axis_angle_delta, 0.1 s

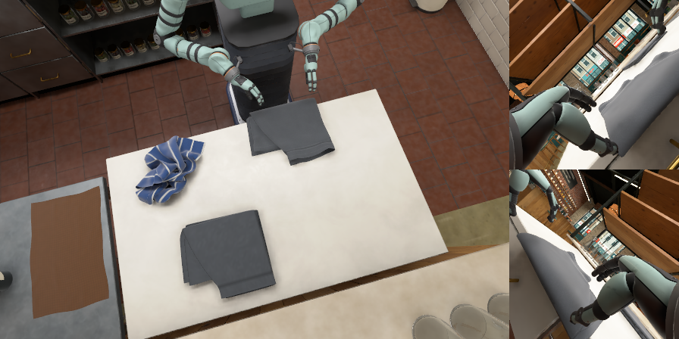R 382 -106 918, 49 29 -82, 71 41 57, 65, tips 13 1 105, 18 78 105, 3 78 105. L 379 119 917, 58 -10 -81, -80 13 -59, 66, tips 13 0 105, 18 -78 106, 3 -78 105. Base. Camera 967 -224 1943, -28 4 -96, 25 97 -4

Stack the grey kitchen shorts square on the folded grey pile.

right position: -1.1 -0.3 -1.0; rotation: 0.29 -0.72 -0.63 7.6; gripper: 6.9; thumb: 0.0 -0.2 0.0; index: 0.0 0.2 0.0; middle: 0.0 0.2 0.0
left position: -1.1 0.4 -1.0; rotation: -0.17 -0.95 -0.27 5.8; gripper: 6.9; thumb: 0.0 0.2 0.0; index: 0.0 -0.2 0.0; middle: 0.0 -0.2 0.0
base: 0.0 0.0 0.0
